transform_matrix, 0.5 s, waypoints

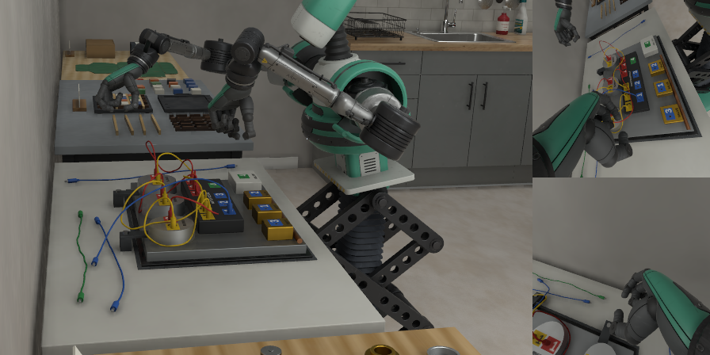R 623 -40 237, -1 48 -88, 100 -1 -2, 12, tips 18 28 107, 18 66 108, 6 44 75, -10 40 66, -21 39 60. L 400 370 262, -14 16 -98, -32 93 20, 11, tips 17 -28 106, 17 -66 108, 6 -43 74, -10 -41 66, -21 -39 60. Base. Camera 766 1971 680, -24 -93 -29, -97 24 4
right matrix: 0.021 1.000 -0.014 0.623 0.876 -0.012 0.482 -0.040 0.481 -0.022 -0.876 0.237; gripper: 0.012; thumb: 0.018 0.028 0.107; index: 0.018 0.066 0.108; middle: 0.006 0.044 0.075; ring: -0.010 0.040 0.066; little: -0.021 0.039 0.060
left matrix: -0.938 -0.316 -0.142 0.400 -0.337 0.927 0.164 0.370 0.080 0.202 -0.976 0.262; gripper: 0.011; thumb: 0.017 -0.028 0.106; index: 0.017 -0.066 0.108; middle: 0.006 -0.043 0.074; ring: -0.010 -0.041 0.066; little: -0.021 -0.039 0.060
base: 0.000 0.000 0.000

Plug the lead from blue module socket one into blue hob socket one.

right matrix: 0.158 0.981 0.111 0.650 0.830 -0.193 0.524 -0.004 0.535 0.009 -0.845 0.164; index: 0.017 0.066 0.108; ring: -0.010 0.040 0.067; little: -0.021 0.040 0.059
left matrix: -0.939 -0.315 -0.139 0.401 -0.336 0.927 0.167 0.370 0.076 0.203 -0.976 0.261; middle: 0.006 -0.044 0.074
